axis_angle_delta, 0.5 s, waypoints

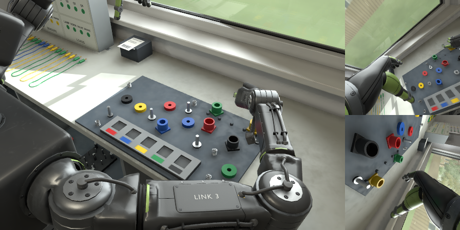R 679 -250 127, 83 -18 -53, 9 98 -18, 96, tips 15 -12 123, 23 106 124, 6 106 125, -10 40 66, -22 39 60. L 491 84 425, 0 0 -100, -100 0 0, 96, tips 15 12 123, 21 -106 124, 4 -106 125, -13 -107 122, -28 -104 102. Base. Camera -62 -485 709, 59 48 -65, 61 -79 -2

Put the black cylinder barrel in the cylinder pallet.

right position: -4.5 -0.1 -2.4; rotation: 0.18 0.97 -0.16 31.2; thumb: 0.0 0.0 0.0; index: -0.1 0.0 0.0; ring: 0.0 0.0 0.0; little: 0.0 0.0 0.0
left position: 0.0 0.0 0.0
base: 0.0 0.0 0.0
